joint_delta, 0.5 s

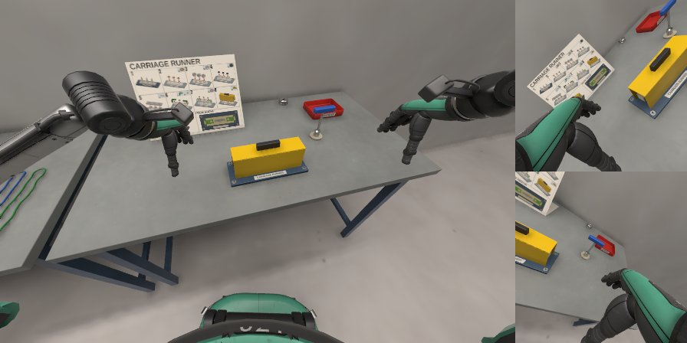R joints 31 76 -10 122 65 -78 34, 476 -326 1014, 1 0 -100, 100 1 1, 96, tips 15 -12 123, 21 106 124, 4 106 125, -13 107 122, -28 104 102. L joints 53 64 -40 132 51 -88 54, 455 211 978, 0 0 -100, -100 0 0, 96, tips 15 12 123, 21 -106 124, 4 -106 125, -13 -107 122, -28 -104 102. Torso joints 241. Base. Camera 134 7 1290, 65 1 -76, 2 -100 0

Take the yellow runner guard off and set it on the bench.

R501498498497500500498500t500500500i500500500m500500500r500500500l500500500 L502497498498499498499500 B561414558
